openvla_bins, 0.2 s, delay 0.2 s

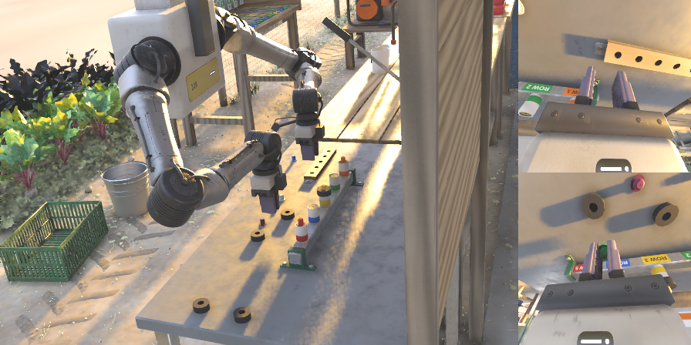R 29 89 1637, 12 91 40, 38 -42 82, 12. L 158 -57 1938, 11 91 40, 38 -41 83, 30. Camera 837, -12 -91 -40

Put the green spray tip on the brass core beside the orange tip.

156 107 145 128 128 129 26 119 122 164 128 128 128 80
